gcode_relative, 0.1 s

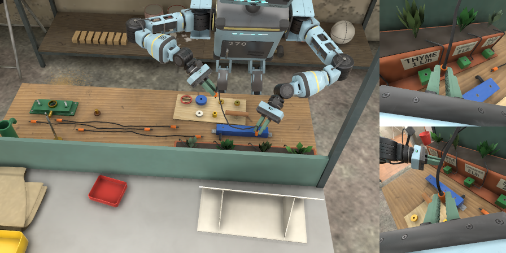R 515 -168 191, 51 70 -50, 81 -59 0, 12. L 660 30 109, 70 -51 -49, -59 -81 0, 12. Base. Camera 1725 -200 1398, -64 -4 -77, -6 100 -1

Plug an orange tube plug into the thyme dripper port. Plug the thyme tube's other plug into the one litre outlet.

T1 G91 G1 X0.0 Y0.0 Z0.0 A0.0 B0.0 C0.0 S0.0
T2 G91 G1 X5.4 Y3.5 Z-4.0 A0.0 B0.0 C0.0 S0.0
